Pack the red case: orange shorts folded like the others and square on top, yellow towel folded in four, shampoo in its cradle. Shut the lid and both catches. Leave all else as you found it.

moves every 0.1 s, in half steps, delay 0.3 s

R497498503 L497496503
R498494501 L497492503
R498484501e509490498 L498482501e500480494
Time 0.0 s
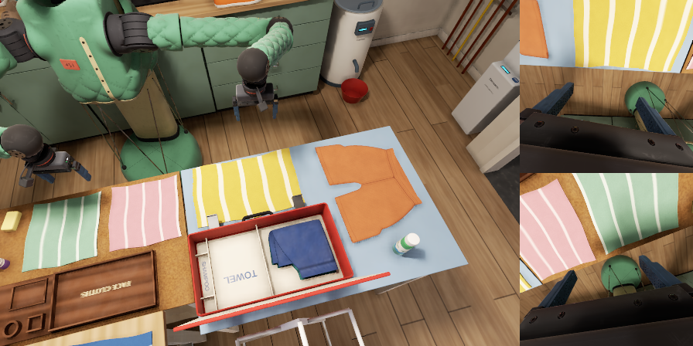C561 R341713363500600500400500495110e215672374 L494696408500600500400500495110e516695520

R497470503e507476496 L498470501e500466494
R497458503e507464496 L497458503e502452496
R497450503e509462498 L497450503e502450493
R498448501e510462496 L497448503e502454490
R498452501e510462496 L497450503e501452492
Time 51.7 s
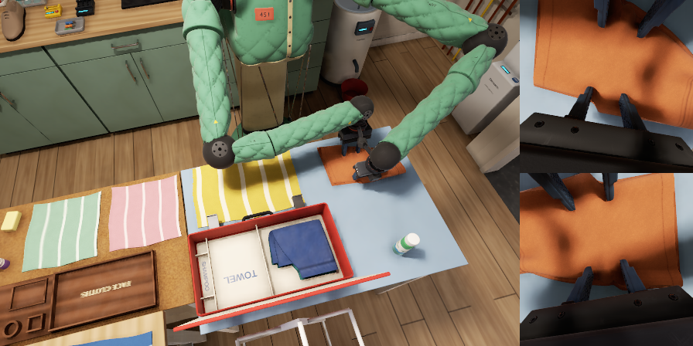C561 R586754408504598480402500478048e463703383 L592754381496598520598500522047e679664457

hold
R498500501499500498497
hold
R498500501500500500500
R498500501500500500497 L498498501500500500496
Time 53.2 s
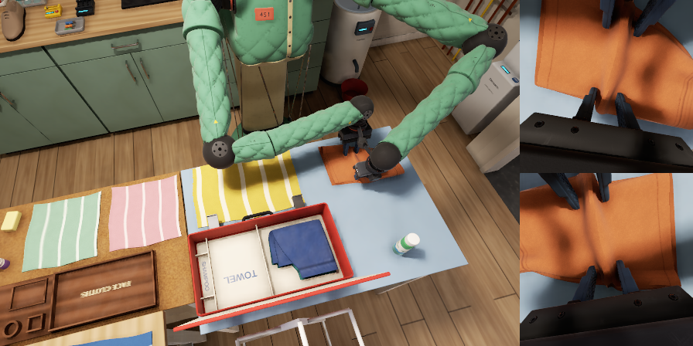C561 R586754408504598480402500478036e463703383 L592754381496598521598500522034e679664456

hold
L498498501498500501503
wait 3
L497500503500500500497
hold
L498498501
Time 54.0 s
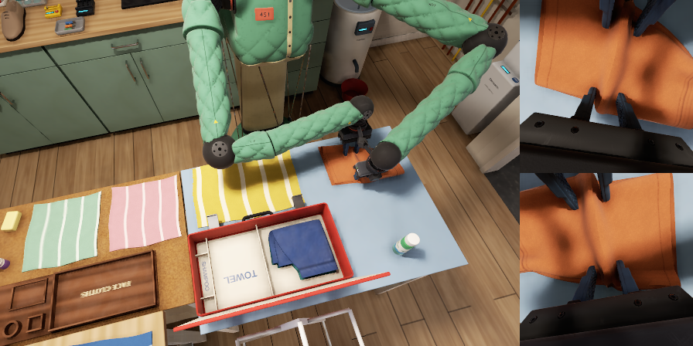C561 R586754408504598480402500478036e463704383 L592754381495598520598500522037e679664457

hold
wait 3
L498498501499500498503
hold
hold
L497500503500500500497
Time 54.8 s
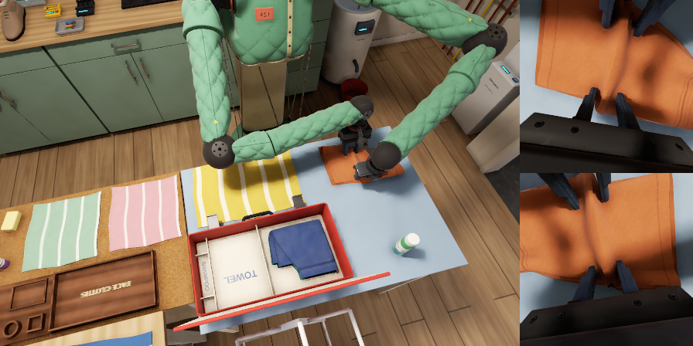C561 R586754408504598480402500478036e463704383 L592754381495598520598500522034e679665457

hold
L498498501
hold
hold
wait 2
L498498501500500500503
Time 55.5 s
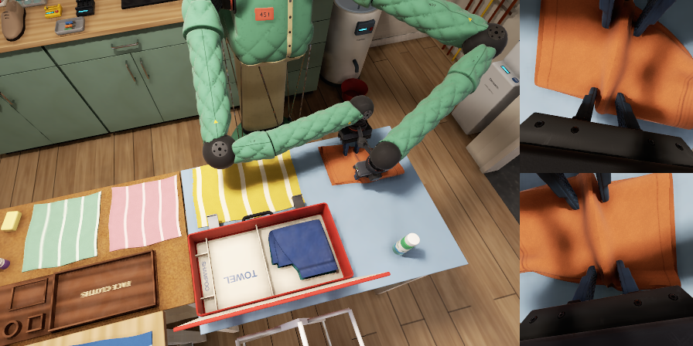C561 R586754408504598480402500478036e463704383 L592754381496598520598500522034e679664457

hold
hold
hold
hold
L497498503500500500497
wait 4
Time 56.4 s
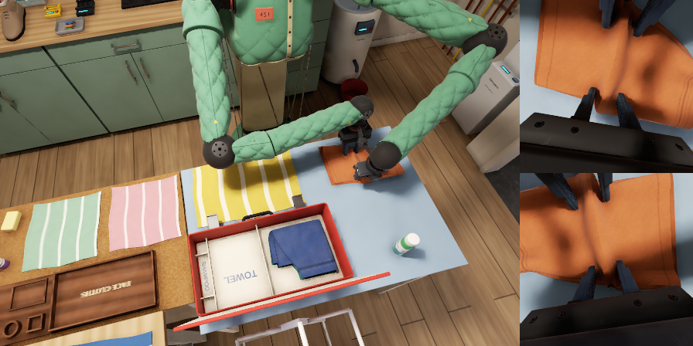C561 R586754408504598480402500478036e463704383 L592754381495598520598500522036e679664457

hold
hold
L497500500500500500503
hold
L498498501
L498498501500500500497
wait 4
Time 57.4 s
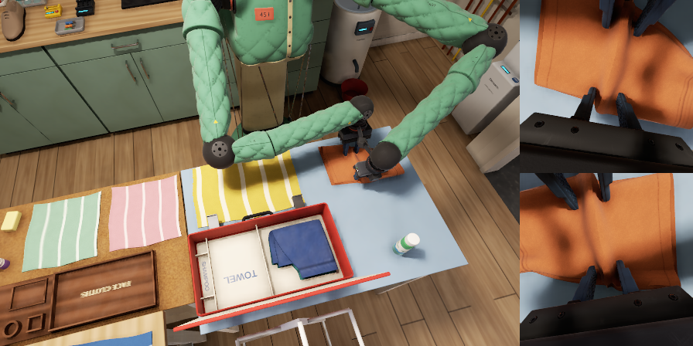C561 R586754408504598480402500478036e463704383 L592754381495598520598500522037e679665457

hold
R497500503500500500496 L497498503500500500497
hold
R498500501500500500496
R498500501500500500497
hold
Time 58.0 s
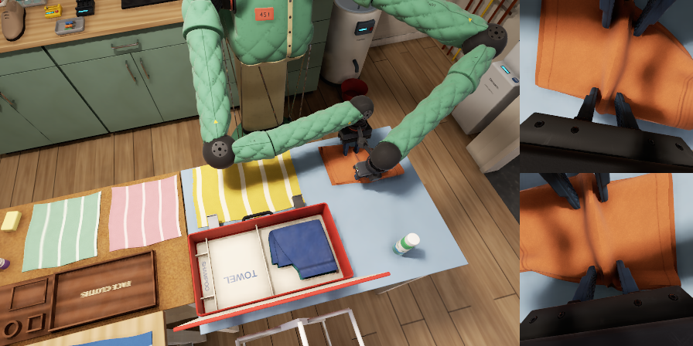C561 R586754408504598480402500478036e463704383 L592754381495598520598500522031e679665457

hold
R498500501500500500497 L498500501500500500496
hold
hold
hold
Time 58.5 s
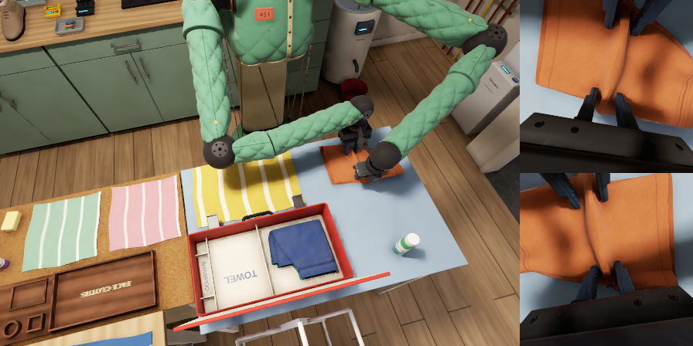C561 R586754408504598480402500478029e463704383 L592754381495598520598500522031e679665457

R498500501500500500496 L498498501500500500495
hold
R497500503499500498495 L497500503500500500496
hold
L496498501500500500497
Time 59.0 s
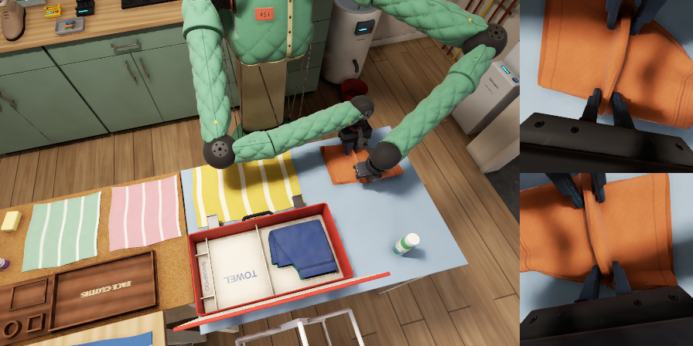C561 R586754408504598480402500478023e463704383 L592754381495598520598500522023e679665457

R497500500500500500491 L498500501500500500491
R497500500500500500491 L498500501500500500492
R498500501500500500494 L498500501500500500494
R498500501500500500494 L498500501500500500495
hold
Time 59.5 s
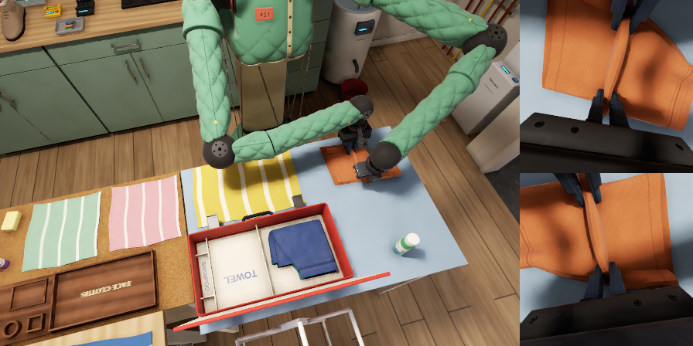C561 R586754408505598479402500478012e463704383 L592754381495598520598500522011e679665457

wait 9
R497492500 L496490501
R497484500 L496482501
R497474503 L498472501
R497466503 L498466501e499488496
R497462503 L497462503e499482493
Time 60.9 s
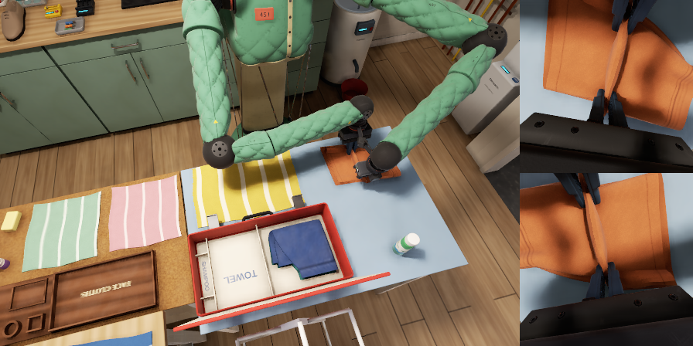C561 R586753408505598479402500478008e463703383 L592754381495598520598500522009e679664457

R498462504e506482492 L497462503
R500464503 L498464501
R498466501 L498466501
R497474503 L497472503
R498478501 L497476500
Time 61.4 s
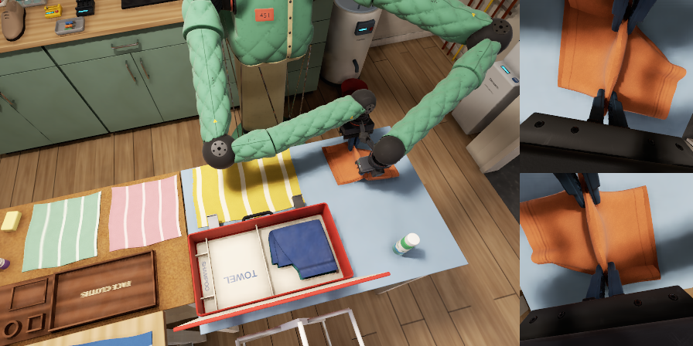C561 R586746408505598479402500478007e464700381 L592746381495598520598500522009e680660457

R498486501
hold
hold
L497496503
hold
